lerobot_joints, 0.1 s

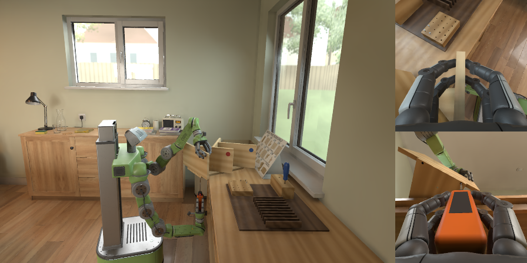R joints -3 11 4 68 -139 -120 -67, 487 -178 572, 0 0 100, -26 -97 0, 35, tips 18 -25 145, 18 25 145, -18 25 146, -18 -25 146. L joints -37 92 39 15 82 -144 126, 501 -238 902, 17 -62 -77, -97 -26 -1, 8, tips 19 10 145, 18 -13 146, -18 -13 146, -18 11 145. Torso joints 129. Base. Camera 74 -1603 1362, 26 94 -20, 97 -26 1
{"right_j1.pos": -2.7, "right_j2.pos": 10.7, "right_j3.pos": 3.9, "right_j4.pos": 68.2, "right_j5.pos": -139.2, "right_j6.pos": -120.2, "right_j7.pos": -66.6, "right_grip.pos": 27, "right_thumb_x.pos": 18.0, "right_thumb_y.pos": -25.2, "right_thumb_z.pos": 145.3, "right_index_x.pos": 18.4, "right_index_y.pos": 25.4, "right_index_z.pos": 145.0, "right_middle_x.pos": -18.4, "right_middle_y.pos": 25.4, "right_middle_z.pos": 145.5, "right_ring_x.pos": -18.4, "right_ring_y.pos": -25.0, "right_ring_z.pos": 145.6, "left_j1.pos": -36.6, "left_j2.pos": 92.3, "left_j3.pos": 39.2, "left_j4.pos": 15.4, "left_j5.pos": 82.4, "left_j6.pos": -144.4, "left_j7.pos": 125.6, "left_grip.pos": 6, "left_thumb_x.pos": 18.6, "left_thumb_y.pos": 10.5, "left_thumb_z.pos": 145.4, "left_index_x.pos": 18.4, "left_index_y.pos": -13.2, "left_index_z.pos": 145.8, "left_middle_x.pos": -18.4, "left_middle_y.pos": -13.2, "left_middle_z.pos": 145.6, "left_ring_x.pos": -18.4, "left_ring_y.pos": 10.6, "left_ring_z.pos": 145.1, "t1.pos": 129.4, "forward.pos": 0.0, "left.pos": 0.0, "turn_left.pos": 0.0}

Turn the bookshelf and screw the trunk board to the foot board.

{"right_j1.pos": -2.7, "right_j2.pos": 10.6, "right_j3.pos": 4.0, "right_j4.pos": 68.3, "right_j5.pos": -139.4, "right_j6.pos": -119.9, "right_j7.pos": -66.7, "right_grip.pos": 16, "right_thumb_x.pos": 18.0, "right_thumb_y.pos": 10.5, "right_thumb_z.pos": 127.2, "right_index_x.pos": 18.4, "right_index_y.pos": -24.6, "right_index_z.pos": 113.0, "right_middle_x.pos": -18.4, "right_middle_y.pos": -25.7, "right_middle_z.pos": 113.6, "right_ring_x.pos": -18.4, "right_ring_y.pos": 25.9, "right_ring_z.pos": 113.7, "left_j1.pos": -36.6, "left_j2.pos": 92.1, "left_j3.pos": 39.3, "left_j4.pos": 15.1, "left_j5.pos": 82.5, "left_j6.pos": -144.6, "left_j7.pos": 125.8, "left_grip.pos": 0, "left_thumb_x.pos": 18.5, "left_thumb_y.pos": -24.8, "left_thumb_z.pos": 120.6, "left_index_x.pos": 18.4, "left_index_y.pos": 34.7, "left_index_z.pos": 106.9, "left_middle_x.pos": -18.4, "left_middle_y.pos": 34.6, "left_middle_z.pos": 106.7, "left_ring_x.pos": -18.4, "left_ring_y.pos": -34.4, "left_ring_z.pos": 110.1, "t1.pos": 129.2, "forward.pos": -0.1, "left.pos": 0.1, "turn_left.pos": 0.0}
